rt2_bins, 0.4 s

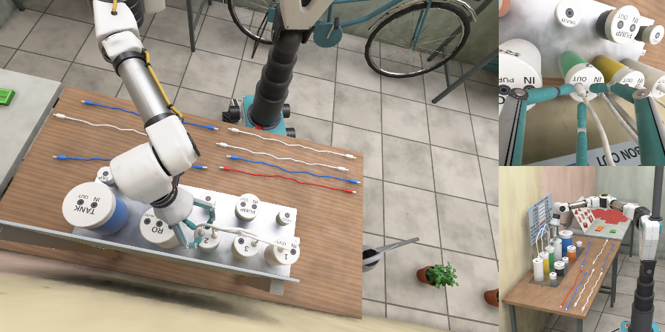R 699 -383 202, 23 28 -93, 58 73 36, 29, tips 0 -21 200, 18 10 199, -18 10 199. Base. Camera 808 -358 909, -36 17 -92, 13 98 13

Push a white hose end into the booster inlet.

0 118 116 143 128 128 128 212 128 128 128 128 128 128 128 128 128 128 128 128
